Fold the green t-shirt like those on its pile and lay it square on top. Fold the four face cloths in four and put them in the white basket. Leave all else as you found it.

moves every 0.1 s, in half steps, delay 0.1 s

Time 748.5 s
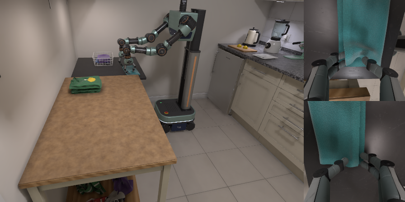C530 R433658716512599497408510463028t500477646i512522647m488522647e500590748 L455658667512597519593483531036t500527645i512474647m488474646e527600665

R501490498 L504498488
R498482499 L503498480
R498478499 L503496472
R499476502 L501494471
R500476503 L499492474
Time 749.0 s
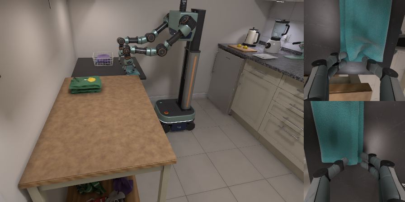C530 R433654715512599497408510463028t500477646i512522647m488522647e499590748 L455657662512597519593483531036t500527645i512474647m488474646e527600662

R501474506 L498488476
R501474508 L497484480
R503472510 L495478486
R506472509 L495474494
R507476508 L497470498
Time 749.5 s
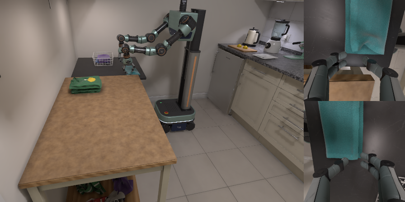C530 R432647717512599497408510463028t500477646i512522647m488522647e500590748 L453654656512597519593483531036t500527645i512474647m488474646e526598658

R505480506 L500470500
R505486506 L500476500
R504490505 L500482500
R503494502 L502490501
hold
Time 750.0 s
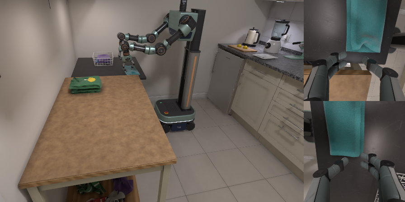C530 R433643718512599497408510463028t500477646i512522647m488522647e501592748 L452648656512597519593483531036t500527645i512474647m488474646e524597658

hold
hold
L505498506501504506500t500499500i500501500
L511500513502510511500t500492498i500506499m500506499
L515504521501516518500t500497500i500503500m500503500
L517508525503520522500t500493498i500505499m500505499
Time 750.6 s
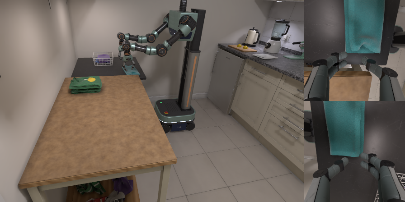C530 R433643718512599497408510463028t500477646i512522647m488522647e501592748 L453648658507598520596488527030t500524645i512477646m488476646e527599659

L518512523505522524500t500485495i500512497m500512497
L516516522503522522500t500497500i500502500m500502500
L513524519503516517500t500492498i500507498m500507498
L511528515501508508500t500509504i500494502m500495502
L509526511
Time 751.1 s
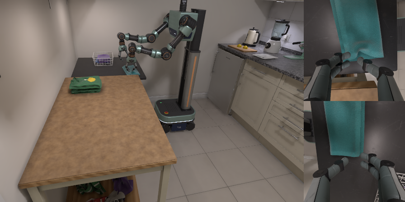C530 R433643718512599497408510463028t500477646i512522647m488522647e501591748 L457653664492597523599506509014t500514643i512484645m488483645e538609664

L505520506500500503500
L503510502
L504502501500500500500i500499500
Lt500501500
L502498501
hold
L500502500504500505500
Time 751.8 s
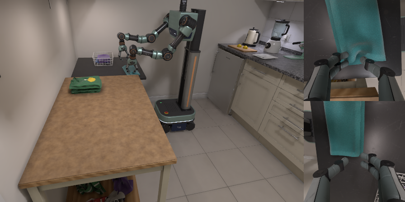C530 R433643718512599497408510463028t500477646i512522647m488522647e501591748 L458657665491597523599507509027t500523646i512478646m488479646e541610666

L500508500505502511500
L498512499506502512500
L499512502506500512500
hold
hold
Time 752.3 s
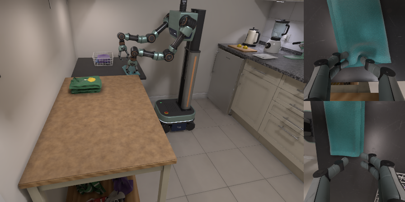C530 R433643718512599497408510463028t500477646i512522647m488522647e501591748 L457660665483595527599515508027t500523646i512478646m488479646e545612664

hold
L501498498502500501500t500495500i500504500m500504500
Lt500494500i500505500m500505500
L502500501500500503500
Lt500494500i500505500m500505500
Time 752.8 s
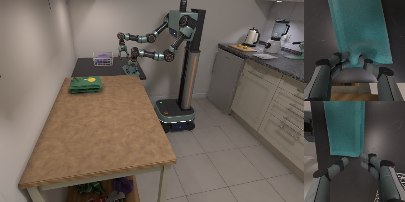C530 R433643718512599497408510463028t500477646i512522647m488522647e501591748 L457660665482594528598516509020t500519646i512482647m488482647e545613664

L503498502499500502500t500494500i500505500m500505500
L502496501499500504500t500494500i500505500m500505500
Lt500494500i500505500m500505500
L503498500t500494500i500505500m500505500
Lt500494500i500505500m500505500
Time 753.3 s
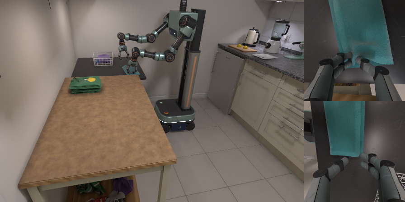C530 R433643718512599497408510463028t500477646i512522647m488522647e501591748 L457660665480594528598519509006t500511646i512488647m488488647e546613664

Lt500493499i500505500m500506500
Lt500492499i500506500m500507500
Lt500497498i500507499m500508499
Li500509498m500504498
Lt500493497i500505498m500506498
Lt500482493i500511495m500512495
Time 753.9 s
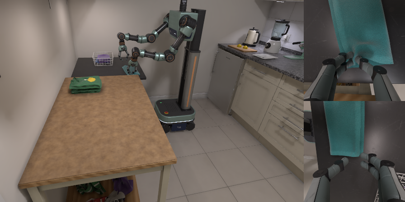C530 R433643718512599497408510463028t500477646i512522647m488522647e501591748 L457660665480594528598519509003t500511648i512491648m488491648e547614664

Lt500473486i500518491m500520491
Lt500467480i500524487m500525487
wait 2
L502494501498498499500
L502492501500494497500
L500488500499490494500
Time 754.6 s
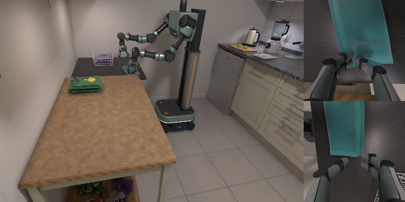C530 R433643718512599497408510463028t500477646i512522647m488522647e501591748 L457660665480594527598518509001t500509647i512491648m488491648e546613664

L500484500498486493500
L500484500497484490500
L498488499497484490500
L498490499497484490500
L498492499499484492500
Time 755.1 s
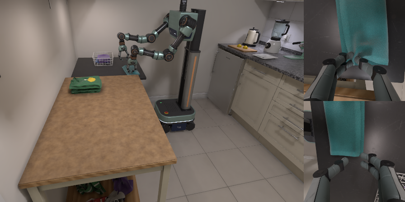C530 R433643718512599497408510463028t500477646i512522647m488522647e501591748 L456657665484596523597511521001t500509647i512491648m488491648e544612666

L497496498499484492500
L496498495499484492500
L494498491499484492500
L494500488499486492500
L494500491499490494500
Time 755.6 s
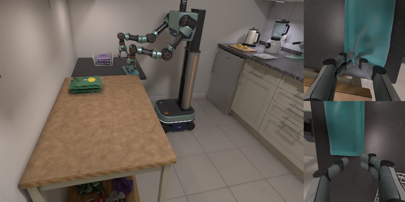C530 R433643718512599497408510463028t500477646i512522647m488522647e501591748 L455656663488597520593504536000t500509647i512492648m488491648e540610666

L495500494500492497500
L500500497500496497500
hold
L502496501
hold
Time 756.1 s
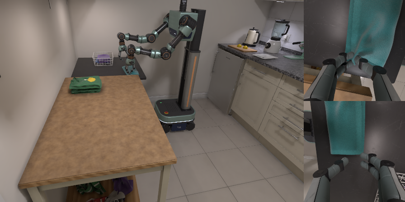C530 R433643718512599497408510463028t500477646i512522647m488522647e501591748 L454657662491598519591500541000t500509647i512492647m488491648e537608664

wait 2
L502502501t500472483i500520489m500522488
L504504501t500488492i500507495m500508494
L506504502t500508497i500491498m500492498
L504502501t500515499i500486500m500486499
L502502501t500517499i500484500m500484500
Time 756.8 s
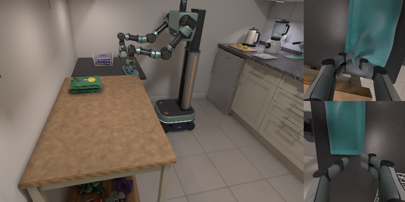C530 R433643718512599497408510463028t500477646i512522647m488522647e501591748 L454658662491598519591500541003t500510646i512490646m488491646e538608664

Lt500512501i500489501m500489501
L498498499t500504500i500496500m500496500
L498498499
L498498499t500499500
L497496498t500499500
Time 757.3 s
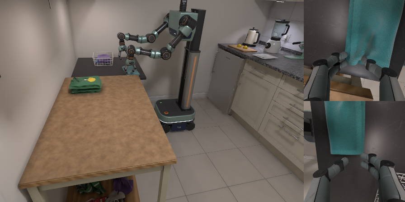C530 R433643718512599497408510463028t500477646i512522647m488522647e501591748 L454658662491598519591500541032t500525645i512476646m488477646e537608664

L495494496
L495492496
L498488496
L499484494
L499476494
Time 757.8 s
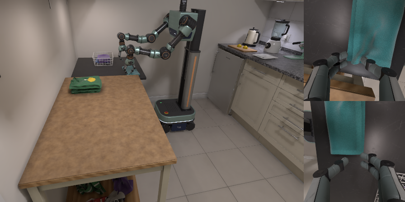C530 R433643718512599497408510463028t500477646i512522647m488522647e501591748 L452657661491598519591500541031t500524645i512476646m488477646e536607663

L499468494
L500460497
L501460498
L503476500
hold
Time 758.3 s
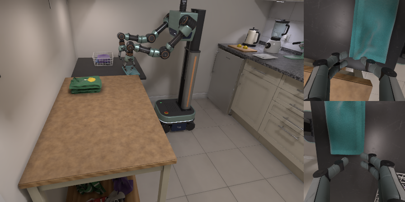C530 R433643718512599497408510463028t500477646i512522647m488522647e501591748 L452648659491598519591500541031t500524645i512476646m488477646e534606662

hold
hold
R504498501500492500500t500495500i500505500m500505500 L504492498499500502500
R506498502497484500500 L507484498498502503500
R509500501494476501500m500504500 L509476494496504505500
R509500501494470501500 L510470493497506508500
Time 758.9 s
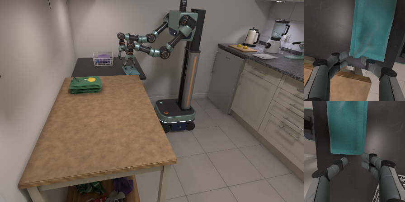C530 R433643718512599497410510458034t500474646i512525647m488525647e501592748 L452646659490598518591502541031t500524645i512476646m488477646e535606663

R509498501494468501500 L513468492496506509500
R510498500494468501500 L514470491494506508500
R510500500494468501500 L515472489494508508500
R510500500494466501500 L518474486494508508500
R509500501497466500500 L517478483494506508500
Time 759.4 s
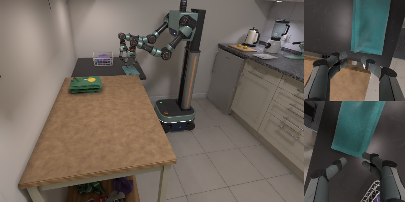C530 R435644718513599495426506433037t500472646i512527647m488527647e503594748 L455638656483598514593511535031t500524645i512476646m488477646e538609663

R510500500497468500500 L519478481495504506500
R510500500494468501500 L521480481496504505500
R509500501494468501500 L521482481498504503500
R509500501494468501500 L520484480498504503500
R509500501494466501500 L521484478498504503500
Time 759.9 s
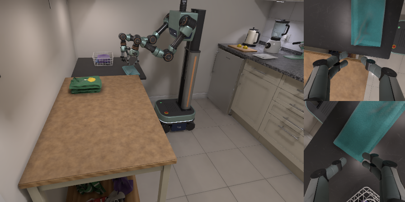C530 R437644718514599495451503413037t500472646i512527647m488527647e504595748 L460633651478597511594517530031t500524645i512476646m488477646e543611661

R510500500494466501500 L521486478496504505500
R510500500494468501500 L521486478
R509498501494468501500 L522488477498502503500
R509498501494468501500 L521490478498504503500
R510500500494468501500 L522490477498504503500
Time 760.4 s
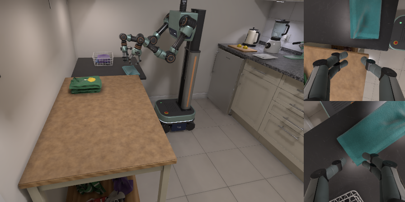C530 R439645718515599494481497402037t500472646i512527647m488527647e506597748 L465630644475596510594522527031t500524645i512476646m488477646e547613654

R510502500496468499500 L520490475498502503500
R509500501496468499500 L520492475498502503500
R509498501494466501500 L522494477498502503500
R509500501496468502500 L521494478498502503500
R509500501496468502500 L521496478498502503500
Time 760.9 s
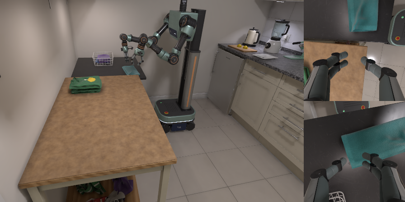C530 R442645718516598494512492401037t500472646i512527647m488527647e507598748 L471628638472596508594525523031t500524645i512476646m488477646e553615646

R507500500494474501500 L517498480
R506500502497482500500 L512498487499502502500
R503498502500492500500 L506498495
hold
hold
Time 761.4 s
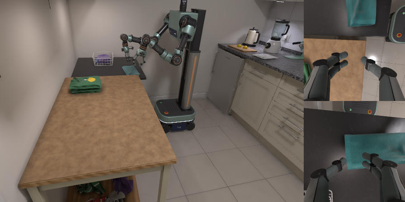C530 R443646718517598495533490406037t500472646i512527647m488527647e508598748 L474628633471595507594527522031t500524645i512476646m488477646e558615639

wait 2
R500498503
R501498506 B500501501
R500498507 B499500502
R500498507500502500500 B499500504
R499498512 B498499506
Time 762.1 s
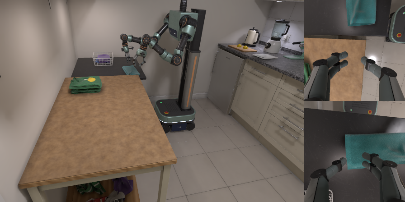C530 R443646718517598495533490406037t500472646i512527647m488527647e507598748 L475628632471595507594527522031t500524645i512476646m488477646e558615639

R497498515499504502500 B497499508
R495498516 B497499510
R495498521500504500500 B496500511
R492498524500506500500 B496499512
R491498526500506500500 B495499514
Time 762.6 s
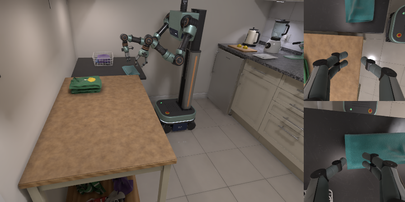C530 R443646718517598495532490406037t500472646i512527647m488527647e507599749 L480628629470595506593527525031t500524645i512476646m488477646e562615639

R493498527500506500500 B495499515
R492498531500506500500 B494499516
R491498533500508500500 B494498518
R490498535500508500500 B494498519
R488498536500508500500 B494498520
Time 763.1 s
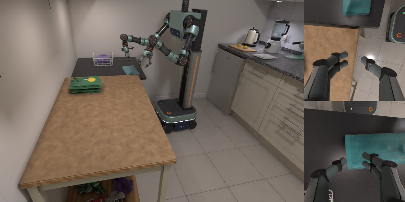C530 R443646718517598495532490406037t500472646i512527647m488527647e507600751 L489628624470595504591527531031t500524645i512476646m488477646e570615639

R486498537500508500500 B493498521
R486498539500508500500 B492498522
R488498541500508500500 B492498522
R488498541500510500500 B493498523
R485498541499510502500 B493498523
